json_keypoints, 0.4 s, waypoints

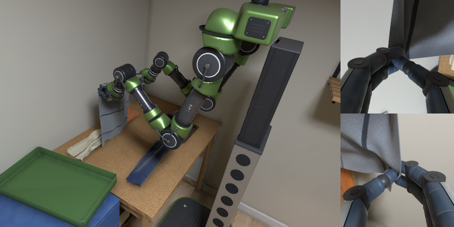R 625 -32 377, 89 14 -43, 42 7 90, 0, tips 0 -5 145, 12 2 147, -12 2 146. L 625 205 379, 88 -16 -44, -44 8 -90, 0, tips 0 2 144, 12 0 145, -12 -2 146. Base. Camera -141 962 939, 37 -77 -52, -86 -50 13
{"right": {"points": [517.6, -49.1, 427.8, 620.6, -32.6, 367.6, 629.0, -31.2, 385.7], "thumb": [0.0, -5.2, 144.9], "index": [11.5, 1.5, 147.0], "middle": [-11.5, 2.1, 146.1]}, "left": {"points": [518.5, 224.1, 431.8, 620.2, 206.2, 369.8, 628.9, 204.7, 387.8], "thumb": [0.0, 2.2, 144.2], "index": [11.5, -0.4, 145.3], "middle": [-11.5, -2.0, 146.5]}, "base": [0.0, 0.0, 0.000]}

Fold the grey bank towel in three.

{"right": {"points": [497.4, -48.4, 400.0, 599.6, -32.3, 338.3, 608.2, -31.0, 356.3], "thumb": [0.0, 17.2, 131.7], "index": [11.5, -17.9, 135.8], "middle": [-11.5, -15.2, 136.9]}, "left": {"points": [497.3, 225.5, 400.1, 599.4, 207.5, 338.8, 608.0, 206.0, 356.8], "thumb": [0.0, -18.2, 131.6], "index": [11.5, 14.8, 136.8], "middle": [-11.5, 15.7, 136.5]}, "base": [0.0, -0.6, 0.000]}
